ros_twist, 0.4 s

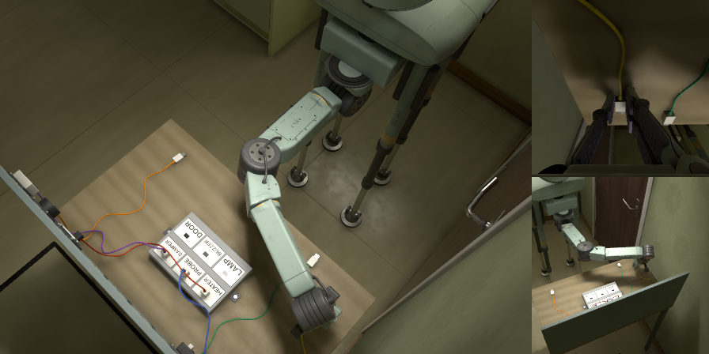R 693 297 26, -34 4 -94, -10 -99 0, 17. Camera 1004 316 1250, -35 -25 -90, -63 77 3

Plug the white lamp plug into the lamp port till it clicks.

twist: {linear: {x: -0.003, y: -0.021, z: 0.084}, angular: {x: -0.03, y: -0.33, z: 0.02}}
gripper: {position: 0.000}
